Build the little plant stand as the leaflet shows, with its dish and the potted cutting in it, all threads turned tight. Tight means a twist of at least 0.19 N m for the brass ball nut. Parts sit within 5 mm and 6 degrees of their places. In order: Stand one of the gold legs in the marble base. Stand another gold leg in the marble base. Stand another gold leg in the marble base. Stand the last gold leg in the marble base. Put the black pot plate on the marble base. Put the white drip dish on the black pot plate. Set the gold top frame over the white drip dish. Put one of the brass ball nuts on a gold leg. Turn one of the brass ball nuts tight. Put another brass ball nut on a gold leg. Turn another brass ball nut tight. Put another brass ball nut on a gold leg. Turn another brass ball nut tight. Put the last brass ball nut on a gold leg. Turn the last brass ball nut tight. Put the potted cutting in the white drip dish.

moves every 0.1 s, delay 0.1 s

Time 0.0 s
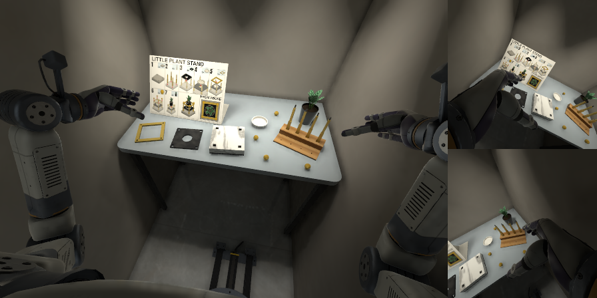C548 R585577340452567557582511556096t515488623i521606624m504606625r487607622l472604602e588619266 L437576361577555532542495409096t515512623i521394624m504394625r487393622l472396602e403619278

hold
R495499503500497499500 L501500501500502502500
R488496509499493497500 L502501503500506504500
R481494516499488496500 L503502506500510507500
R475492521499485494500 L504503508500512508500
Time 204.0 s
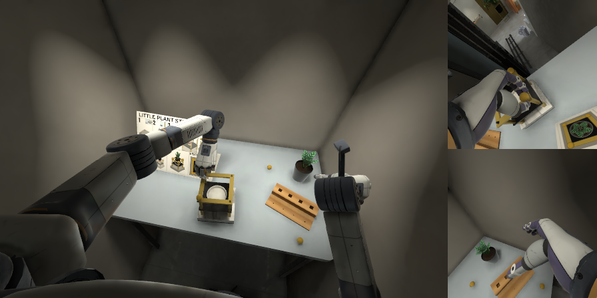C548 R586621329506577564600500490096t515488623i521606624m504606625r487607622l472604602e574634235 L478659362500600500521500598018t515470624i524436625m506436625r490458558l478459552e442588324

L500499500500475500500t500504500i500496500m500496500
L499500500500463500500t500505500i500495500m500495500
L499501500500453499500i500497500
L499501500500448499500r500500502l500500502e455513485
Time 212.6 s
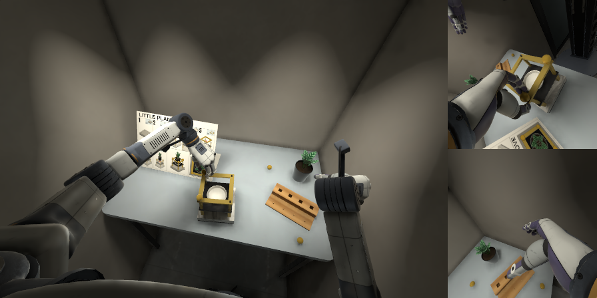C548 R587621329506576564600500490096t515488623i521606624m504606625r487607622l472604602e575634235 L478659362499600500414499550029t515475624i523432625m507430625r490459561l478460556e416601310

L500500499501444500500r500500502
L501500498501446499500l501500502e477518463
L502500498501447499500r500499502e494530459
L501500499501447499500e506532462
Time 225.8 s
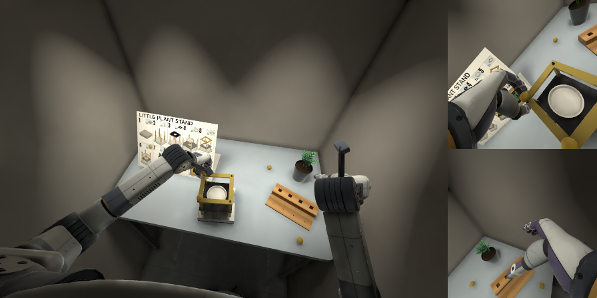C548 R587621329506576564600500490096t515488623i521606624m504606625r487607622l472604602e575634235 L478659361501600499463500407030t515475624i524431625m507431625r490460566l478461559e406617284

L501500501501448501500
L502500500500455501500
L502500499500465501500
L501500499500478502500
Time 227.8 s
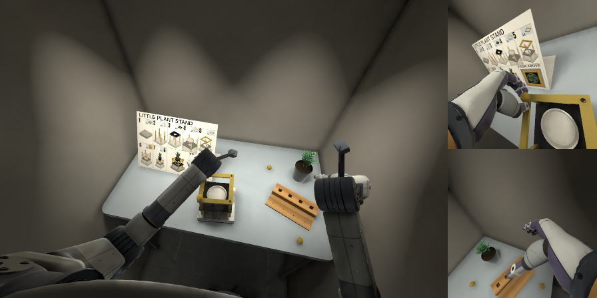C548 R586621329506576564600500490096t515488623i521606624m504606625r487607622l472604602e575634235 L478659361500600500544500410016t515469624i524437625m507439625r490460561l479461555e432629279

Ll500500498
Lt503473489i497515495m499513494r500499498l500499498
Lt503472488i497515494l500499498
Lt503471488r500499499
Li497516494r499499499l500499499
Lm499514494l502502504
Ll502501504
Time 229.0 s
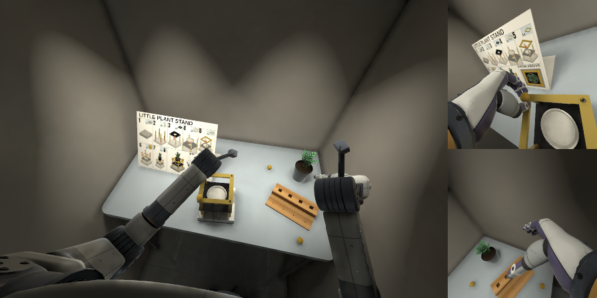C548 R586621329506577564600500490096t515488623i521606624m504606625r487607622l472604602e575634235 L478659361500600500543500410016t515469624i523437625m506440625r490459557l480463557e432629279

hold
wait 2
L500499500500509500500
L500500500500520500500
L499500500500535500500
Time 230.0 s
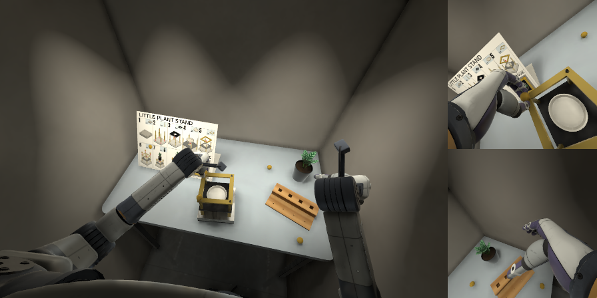C548 R587621329506576564600500490096t515488623i521606624m504606625r487607622l472604602e575634235 L478659361499600500470499405016t516469624i523437625m506440625r490459557l481465560e408619283

L500500499500551499500
L499500500500550499500
L500500499499549499500e490467532
L500500499499549499500e500469535
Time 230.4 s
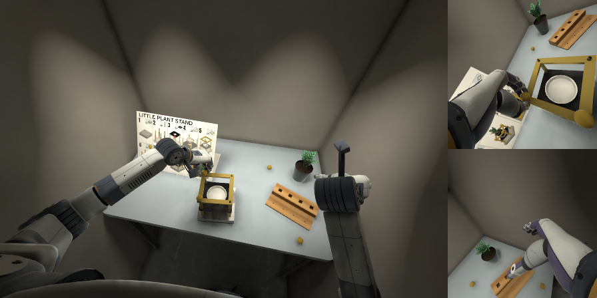C548 R586621329506577564600500490096t515488623i521606624m504606625r487607622l472604602e575634235 L478659361499600501413500450016t516469624i523437625m506440625r490459557l481465560e399606294

L498500500499549500500
L499500500499551500500
L501500499499553500500
L501500499500554500500
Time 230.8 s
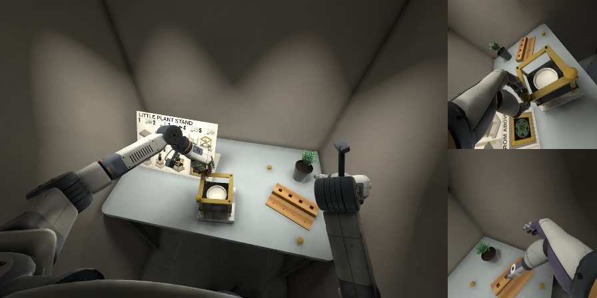C548 R586621329506577564600500490096t515488623i521606624m504606625r487607622l472604602e575634235 L477659362499600500401499511016t516469624i523437625m506440625r490459557l481465560e405600304

L500500499500553500500
L500500499499553500500
L500500499499554500500
L499499499500546501500
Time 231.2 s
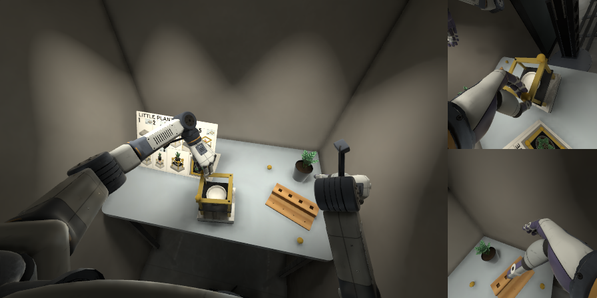C548 R586621329506577564600500490096t515488623i521606624m504606625r487607622l472604602e574634235 L478659362500600500438500578015t520469624i523437625m506443624r490459557l481465560e424596316

L499499499500537501500
L498499499500527501500e520490508
L498499499500519500500l500502503
L498498499500512500500t492472489m500508496
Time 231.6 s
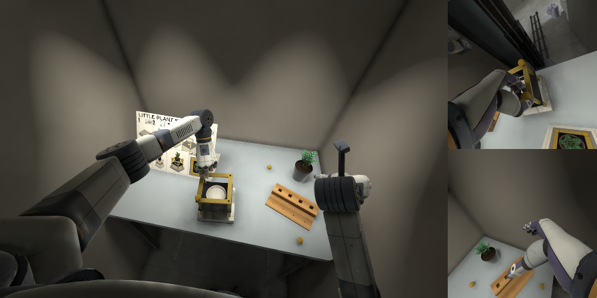C548 R586621329506577564600500490096t515488623i521606624m504606625r487607622l472604602e574634235 L478659361500600500488500599012t525468623i523437625m506445624r490459557l481465560e437591322

L498498500m500507496
Lt491473489
hold
Lt493475490m500506496
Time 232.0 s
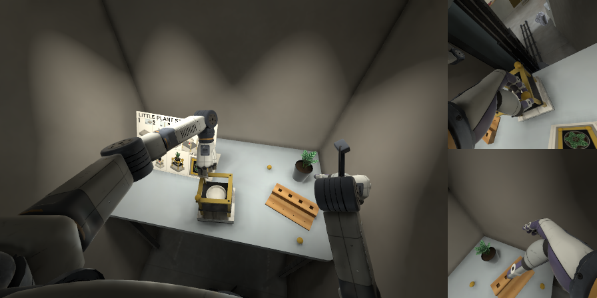C548 R586621329506577564600500490096t515488623i521606624m504606625r487607622l472604602e574634235 L478659361500600499498501600012t526468623i523436625m506445624r490459557l480467562e439590322

L498499500501499500500t495488496i499508497m500503498
L498499500501498500500t500501500i500499500m500499500l500499500
L498499500501494500500t500502500i500498500m500498500l500499500
L498499500500489500500t500504500i500496500m500496500l501500500
L498499500500481500500t496506500i500493500m500489500r500500502l500499499
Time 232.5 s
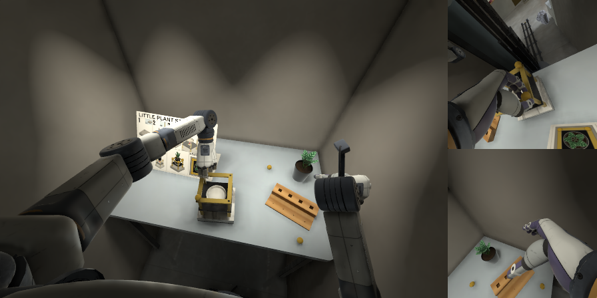C548 R586621329506577564600500490096t515488623i521606624m504606625r487607622l472604602e574634235 L478659361500600500495500600016t527470624i523435625m506443624r490459557l480466562e438591322

L499500500500474500500t491507501i501496500m501487501l500498500
L500500500501467500500t491503501i501499500m501488501r500501506l500497498
L500500500501461500500t494501500m501496501r500500504l500498499
L499500500500461499500t497499500m500501500r500500503l501498500e463509485
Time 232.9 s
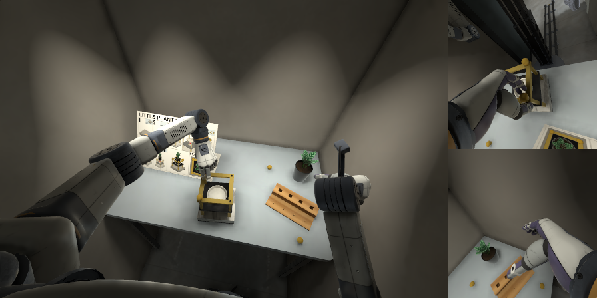C548 R586621329506577564600500490096t515488623i521606624m504606625r487607622l472604602e575634235 L478659361499600500461500592032t519477624i523429625m506430625r490459560l479464562e431593320

L500500500500467499500i500501500r500500502l500498500
L500499500500478499500t499500500r500500502
Lt499500500r500500502
Lr500500502l500499499
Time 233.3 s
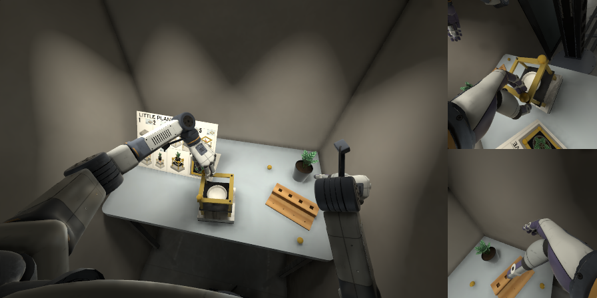C548 R587621329506576564600500490096t515488623i521606624m504606625r487607622l472604602e575634236 L478659361500600500424500564030t516476624i523431625m506430625r490459564l479462561e419597314

hold
Lr500501501
L500500500
Lt500495500i500505500m500504500
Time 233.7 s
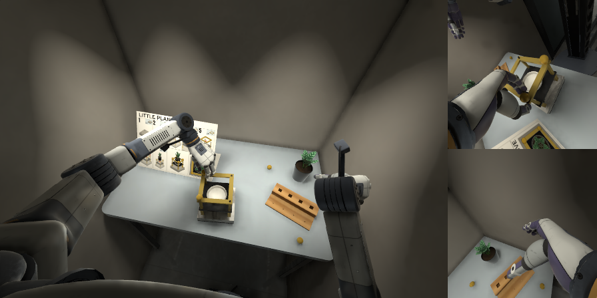C548 R586621329506577564600500490096t515488623i521606624m504606625r487607622l472604602e574634235 L478659361500600500422500563030t515476624i523431625m506430625r490460566l478461560e418597314

L501500500
L502500500t500495500i500505500m500504500
Lt500496500i500505500m500504500
Lt499501500i500505500m500504500
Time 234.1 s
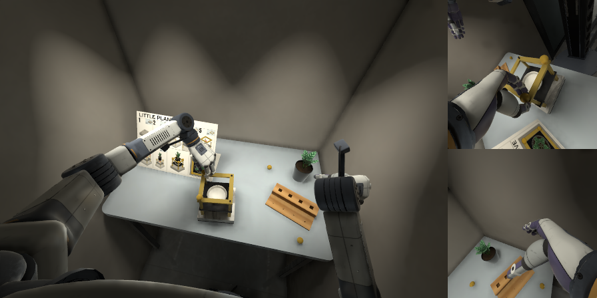C548 R586621329506577564600500490096t515488623i521606624m504606625r487607622l472604602e575634236 L478659362500600500422500563022t516472624i523436625m506434625r490460566l478461560e418597314

Li500501500m500504501
Lm500505500
Lt500490498i499506499m500502499l501500499
Lt502477493i498512496m500507496r500499498l501500497
Lt503472490i498515495m499510494r500500497
Lm499511495r500500497l501500497
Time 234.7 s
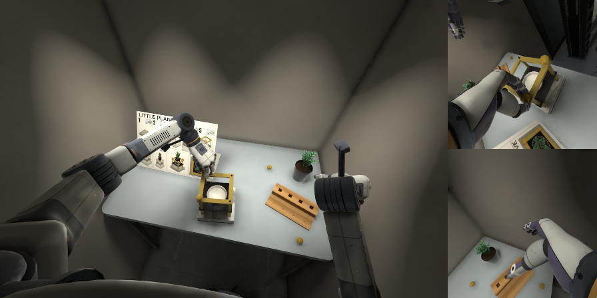C548 R586621329506576564600500490096t515488623i521606624m504606625r487607622l472604602e574634235 L478659361500600500422500563017t515471624i524439626m506438625r490460565l479461559e418597314

Li498515495r500500497l501500497
Lr500500497
Ll502502502
hold
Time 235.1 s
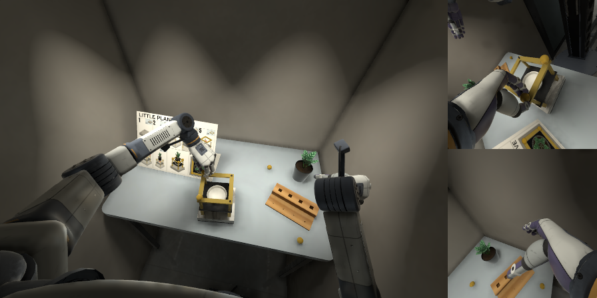C548 R586621329506577564600500490096t515488623i521606624m504606625r487607622l472604602e574634235 L478659361500600500422500563016t515470624i525439626m506439625r490460561l480461555e418597314

Li497515494l502502503
Ll502502503
Ll502502503
Ll502502503
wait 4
L500500500500507500500
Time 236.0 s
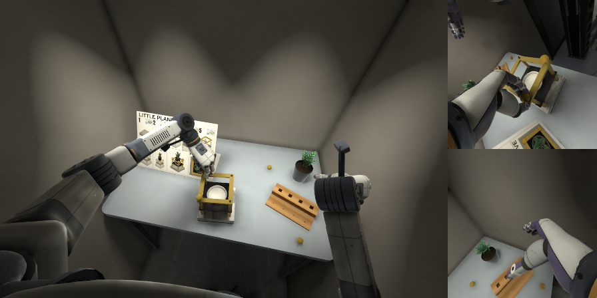C548 R586621329506577564600500490096t515488623i521606624m504606625r487607622l472604602e575634235 L478659361500600500422500563016t515470624i525439626m506439625r490460561l481466561e418597314

L500500500500517500500
L501500500500529501500
L501500500500538501500
L501499500500542500500l500500501
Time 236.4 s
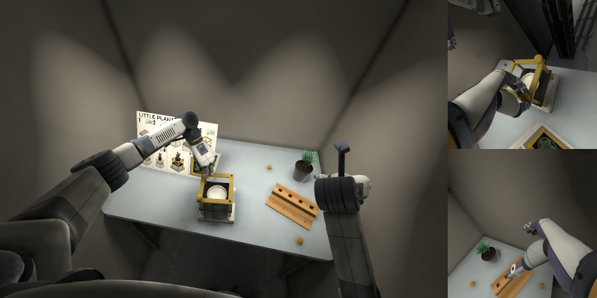C548 R587621329506577564600500490096t515488623i521606624m504606625r487607622l472604602e575634235 L478659362500600500439500579015t518469624i525439626m505440624r490460561l481466561e425595317

L500499500500542500500t496476491m500507497
L500499500500534500500t494476491m501505498
L500498500500523501500i497517494m501502499
L499498500500512501500t492477491
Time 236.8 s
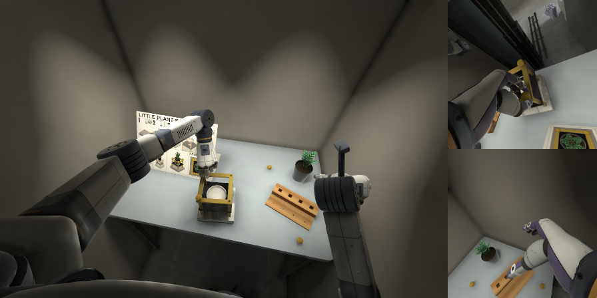C548 R586621329506577564600500490096t515488623i521606624m504606625r487607622l472604602e574634235 L478659362501600500495500600013t523468624i525437626m505443624r490460561l481466562e439591322

L500498500500505500500t491477491i496518493m500502499
hold
hold
hold
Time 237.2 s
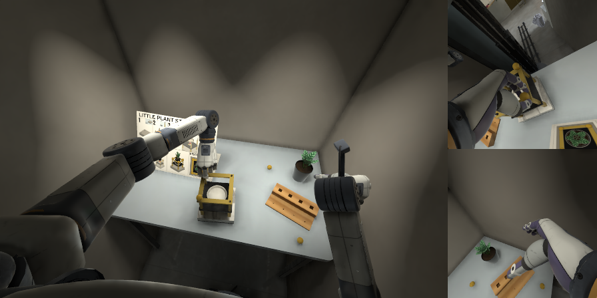C548 R587621329506577564600500490096t515488623i521606624m504606625r487607622l472604602e575634235 L478659362500600500502500600014t520467624i525438626m505439625r490460561l481466562e441590322

hold
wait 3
L501498500500497500500t496489496i498509497m500503499
L501497500500492500500t501500500i500501500m500501500l500499500
L500498499501482500500t500502500i500498500m500498500l500499500
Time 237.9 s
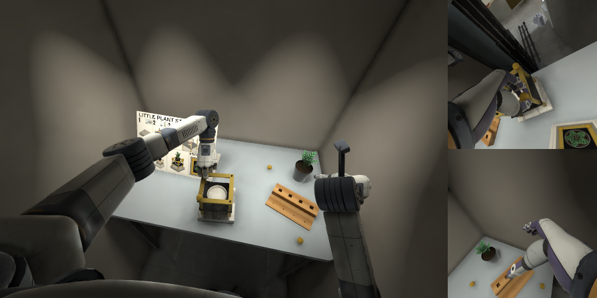C548 R587621329506577564600500490096t515488623i521606624m504606625r487607622l472604602e575634235 L478659362500600500500500600014t520468624i524438626m504439625r490460561l481466562e440590322

L500498499501472500500t500504500i500496500m500496500l501500500e476505495
L499500499500462500500t498506500i499493499m500493499r500500501l500499500
L498500499500457500500t496506500m501494500r500500502l500498499
L498501499500460499500t496503500i499497499r500500504
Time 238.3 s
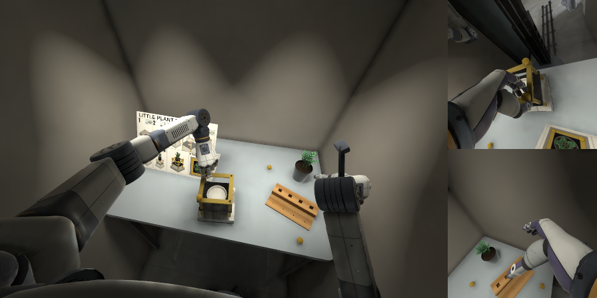C548 R586621329506576564600500490096t515488623i521606624m504606625r487607622l472604602e574634235 L478659362499600500455499589027t519474624i524431626m504433625r490460561l480465561e427594318

L499500500500468499500m501499500r500500504l500498500
L499501500500482500500i500501500m501499500r500500502
L500501500500493500500t499500500r500500502l500499500
Ll500499500
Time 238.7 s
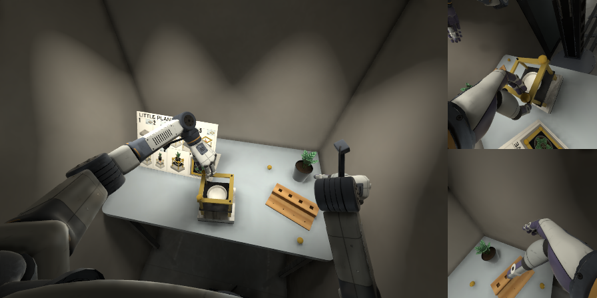C548 R587621329506576564600500490096t515488623i521606624m504606625r487607622l472604602e575634235 L478659362499600500425499566030t516476624i524430625m506431625r490460565l479463561e420597314

hold
hold
Ll500499499
L499501499
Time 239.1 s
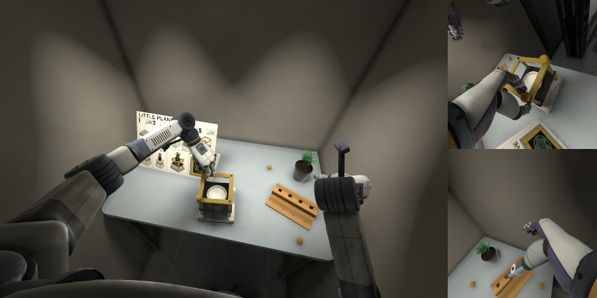C548 R586621329506577564600500490096t515488623i521606624m504606625r487607622l472604602e574634235 L478659362500600500424500565031t515476624i524431625m506430625r490460566l479462561e419597314

L499502499
hold
hold
L501500501t500499500i500502500m500502500
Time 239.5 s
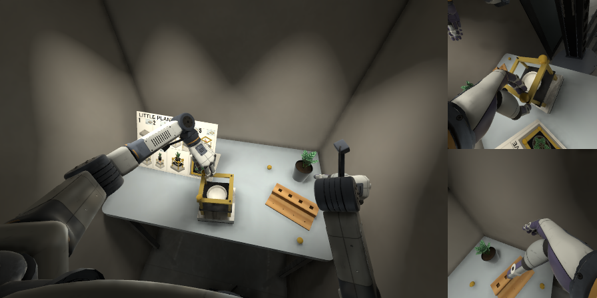C548 R586621329506577564600500490096t515488623i521606624m504606625r487607622l472604602e574634235 L478659361500600500424500565031t515476624i524431625m506430625r490460566l479461560e419598314

Lt500496500i500504500m500505500
Li500504500
Lt500496500i500504500m500505500
Lt500497500i500504500m500505500
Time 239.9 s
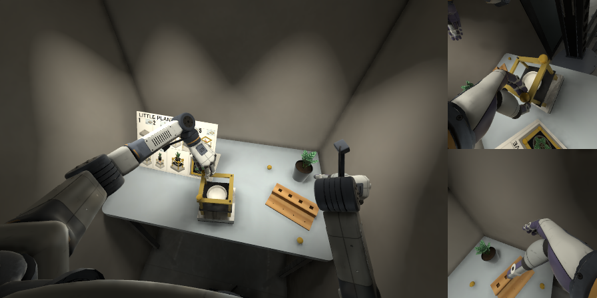C548 R586621329506576564600500490096t515488623i521606624m504606625r487607622l472604602e574634235 L478659362500600500424500565022t515472624i524435625m506436625r490460566l479461560e419598314

Lt500497500i500504500m500505500
Lt500501500i500505500m501500500
Lt500494498i499503499m500503498l500499499
Lt502479494i498508497m499510496r500500497l501499498
Lt502474491i498511496m499512495l501500497
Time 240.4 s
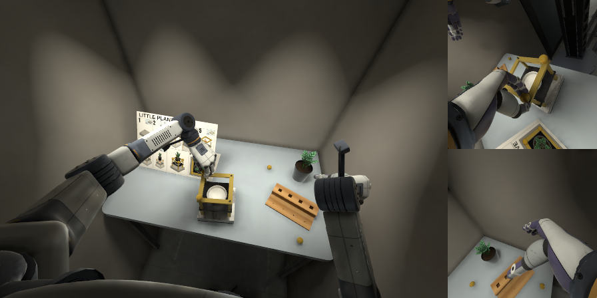C548 R586621329506576564600500490096t515488623i521606624m504606625r487607622l472604602e574634235 L478659362500600500424500565018t515471624i524438625m506438625r490460566l479461559e419598314

Li498511496r500500497l501500497
Li498513495m500513494r500500497
L501499500i498513496r500500497l500500498
Lr500500497l500500498
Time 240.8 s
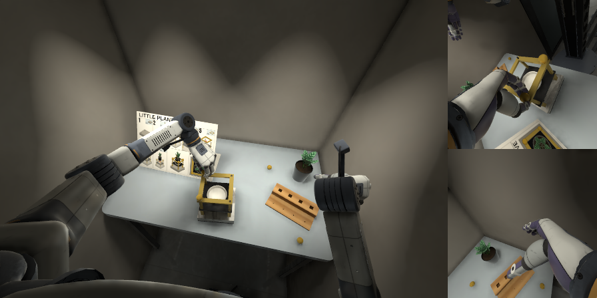C548 R586621329506577564600500490096t515488623i521606624m504606625r487607622l472604602e575634235 L478660362500600500424500565016t515469624i524438625m507439625r490460562l479461556e420598314

L501498500
L501498500t502476491r500499497l500499498
hold
Lr500499498l500499498
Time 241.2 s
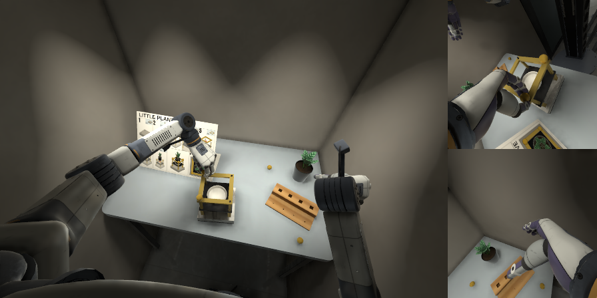C548 R587621329506577564600500490096t515488623i521606624m504606625r487607622l472604602e575634235 L478659362500600500424500565016t516469624i524438625m507439625r490460559l479460553e420598314

L501498500t503474490i497513495m499513494r500499498l500499498
Lt503471488i497515494m498515493
Ll502501504
Lm499515493
Ll501502504
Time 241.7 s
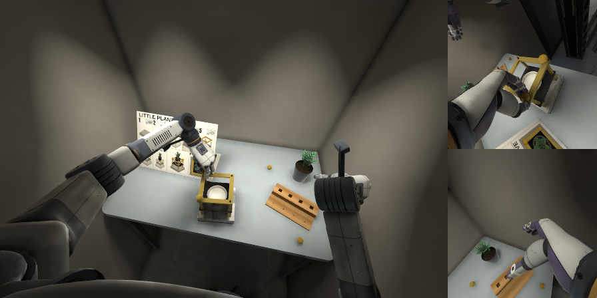C548 R587621329506577564600500490096t515488623i521606624m504606625r487607622l472604602e575634235 L478659362500600500424500566015t515469624i524439625m505439625r491458557l479460554e420598314

Lm500514494l501502503
hold
Ll502502503
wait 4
L501498501500508500500
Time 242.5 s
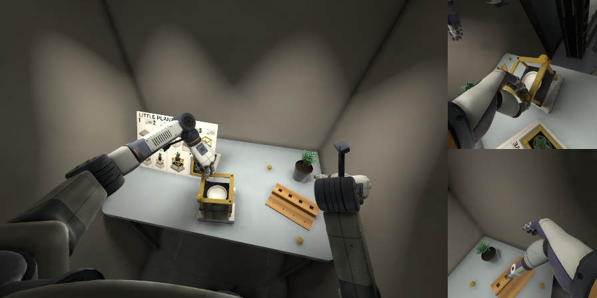C548 R587621329506577564600500490096t515488623i521606624m504606625r487607622l472604602e575634235 L478659362500600500424500566015t515469624i524438625m505439625r491458557l481464559e420598314

L501499501500517500500e515492511
L501499500500528500500
L501499500500538500500
L501499500500543500500
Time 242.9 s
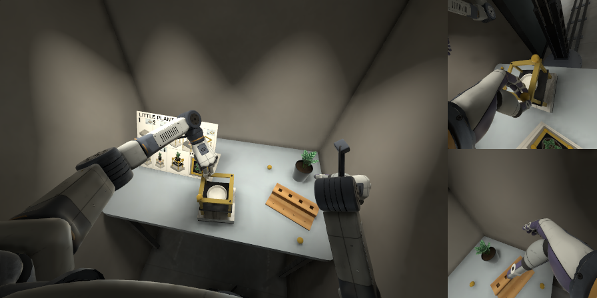C548 R587621329506577564600500490096t515488623i521606624m504606625r487607622l472604602e575634235 L479659362501600500454500589014t522469624i523437625m505442625r491458557l481464559e429594319

L501498500500543501500
L500498500500534501500
L499498500500524501500t492475489m501509495l500502503
L498498500500513501500t489477490m501507496
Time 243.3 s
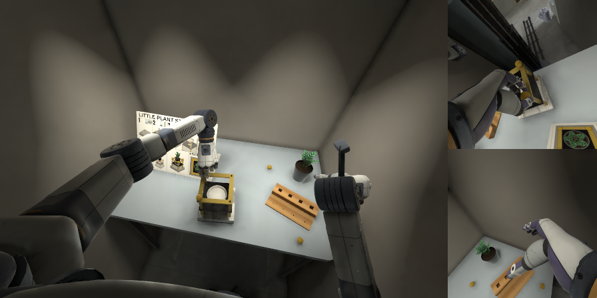C548 R586621329506577564600500490096t515488623i521606624m504606625r487607622l472604602e574634235 L479659362501600500497500600010t528465623i524436626m504445624r491458557l481464559e439591322

Lm501506497l501502503
Lt488477491i497520493m500505497
Lt488478491m500504498
Lt492483494i498515495m500503498
L500498500500501500500t497494498i500505498m501501499l500500499
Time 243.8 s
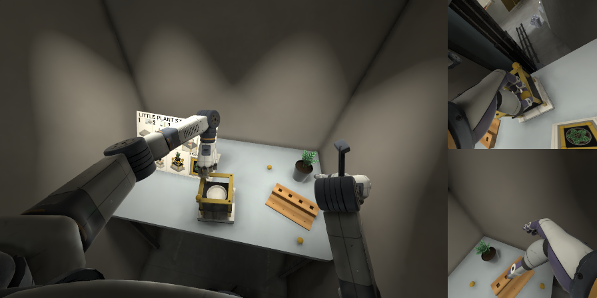C548 R586621329506577564600500490096t515488623i521606624m504606625r487607622l472604602e575634235 L479659362500600500504500600010t527465623i523435626m504445624r491458556l481466563e441590323

Lt501501500i501499500m501499500l499500500
L500498499t501503500i500498500m500497500
Lt500505500i500496500m500495500
Lt493511500i499492499m500484500r500501504l500498500
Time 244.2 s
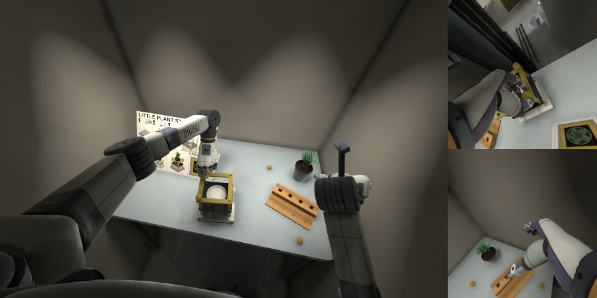C548 R586621329506577564600500490096t515488623i521606624m504606625r487607622l472604602e574634235 L479659362500600500505500600018t528469623i524431626m505442624r490458556l479466562e441590323

Lt490510501i500495499m501482500l500497498
Lt490506501i500499500m501487501r500501507l500497499
Lt494502501i500502500m501497501
L500500500t497500500m501502501r499500504l500499500
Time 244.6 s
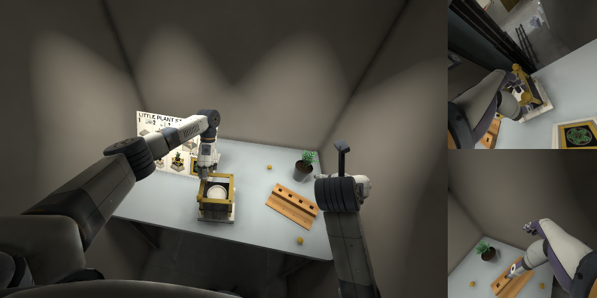C548 R586621329506577564600500490096t515488623i521606624m504606625r487607622l472604602e575634235 L479659362500600500505500600037t517478624i524427626m506425625r491460563l479463561e441590323

Lt498500500l500499500
Lm500502500r500500502
Ll501499499
Lr500500501
Ll500499499
hold
L500499500l500499499
hold
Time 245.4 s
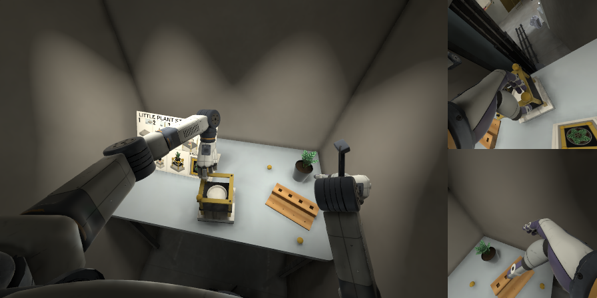C548 R586621329506577564600500490096t515488623i521606624m504606625r487607622l472604602e575634235 L479659362500600500505500600035t515478624i524428625m506428625r490460566l479461560e441590323

hold
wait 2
L500501500
L499501500
hold
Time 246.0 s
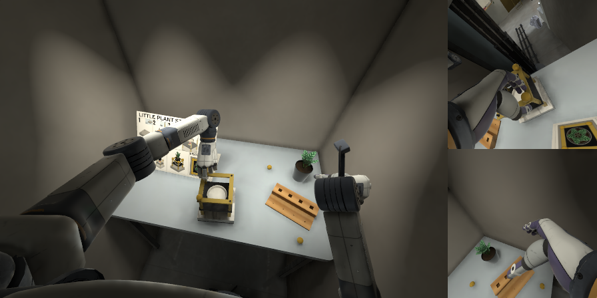C548 R586621329506577564600500490096t515488623i521606624m504606625r487607622l472604602e575634236 L479659362500600500505500600035t515478624i524428625m506428625r490460566l479461560e441590323

hold
hold
R500489500501499500500 L500490500t500503500i500497500m500497500
R501476501503497500500 L501479500501499500500
R503465509504494500500e510494521 L504472498503495499500i500498500e478489503
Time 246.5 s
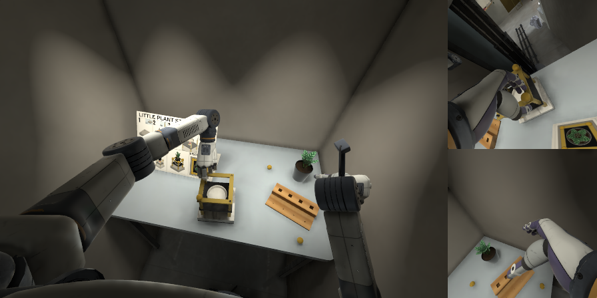C548 R586618329505576565600500491096t515488623i521606624m504606625r487607622l472604602e575633237 L478656362500600500505500600038t515480624i524426625m506427625r490460566l479461560e438589323

R505459518505493499500e513491531 L508472494506491498500e470487502
R507458525505493499500e511488537 L514477490509488496500e468492498
R507460529505493500500e509486539 L519483487510487494500
R507460531505493500500e508483539 L524488484509486492500
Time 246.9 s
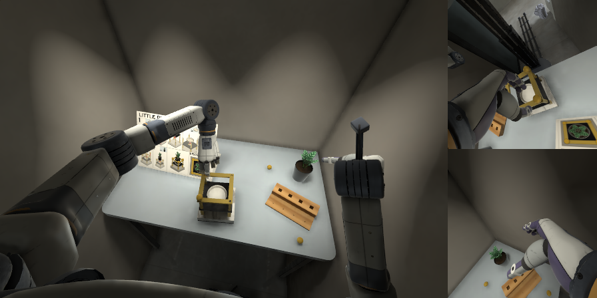C548 R588601337499571570600500501096t515488623i521606624m504606625r487607622l472604602e580629252 L483645359503599511491489599041t515481624i524425625m506425625r490460566l479461560e426586323

R507460532506494500500e507481538 L527491482509486491500
R507461533506494501500e507480537 L530494481508486490500
R507463534505494501500 L532496480507486489500
R508463535505493500500 L535498479505486488500
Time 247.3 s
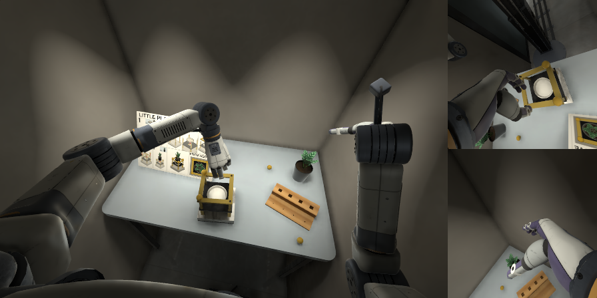C548 R591586350493566575600500510096t515488623i521606624m504606625r487607622l472604602e582622265 L493642353511596524472480594041t515481624i524425625m506425625r490460566l479461560e420589320

R507464534505494500500 L535500479503487488500
R507465534505494501500 L537502478501487487500
R507467532505494501500 L538504477499486487500
R506472526504495501500 L540505476497486488500
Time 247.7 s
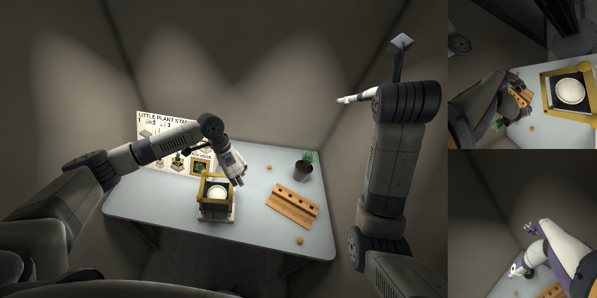C548 R594568366484560578598500520096t515488623i521606624m504606625r487607622l472604602e584609281 L511641343522592533448483584041t515481624i524425625m506425625r490460566l479461560e419598314

R504480518503497500500e505484513 L541506476496486488500
R502489509502499500500 L542507476494486489500
R501496503 L543509476492486491500
L543510476490486493500
